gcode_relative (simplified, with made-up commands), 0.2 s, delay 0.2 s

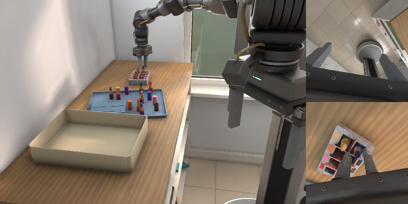R 241 -830 932, 0 0 -100, -97 -22 0, 27. L 563 393 1259, 0 0 -100, 0 -100 0, 110. Base. Camera 868 658 1519, -37 -81 -46, -90 43 -3

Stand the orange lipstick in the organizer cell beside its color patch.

T1 G91 G1 X17.1 Y32.7 Z18.2
